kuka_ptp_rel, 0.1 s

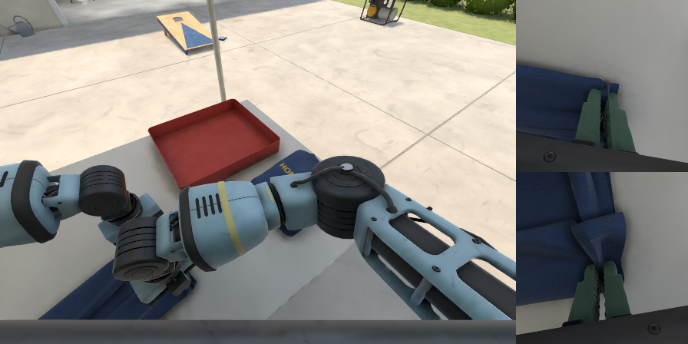R joints 100 -16 -101 88 75 -83 60, 296 170 19, 0 0 -100, 73 -68 -1, 7. L joints 104 61 -102 121 73 -74 -70, 403 279 17, 1 0 -100, 73 -68 1, 6. Torso joints 410. Base. Head 0 50. Camera 188 0 531, 64 0 -77, 0 -100 0

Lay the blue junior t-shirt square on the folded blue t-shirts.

R: GRIP(5.4)
L: GRIP(4.4)
